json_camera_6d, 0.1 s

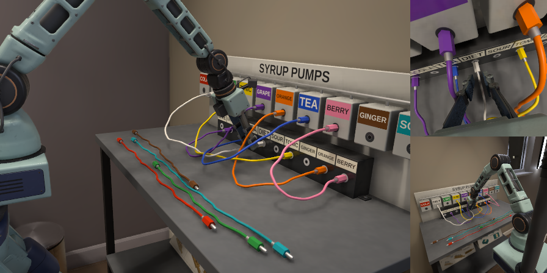R 136 15 1091, 42 78 47, 48 25 -84, 27. Base. Camera 1221, 2 -96 -27
{"arm": {"position": [0.136, 0.015, 1.091], "rotation": [0.771, -0.577, 0.268, 0.479, 0.250, -0.841], "gripper": 0.027}, "base": [0.000, 0.000, 0.000]}

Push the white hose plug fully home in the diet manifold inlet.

{"arm": {"position": [0.137, 0.018, 1.093], "rotation": [0.771, -0.578, 0.268, 0.479, 0.248, -0.842], "gripper": 0.027}, "base": [0.000, 0.000, 0.000]}
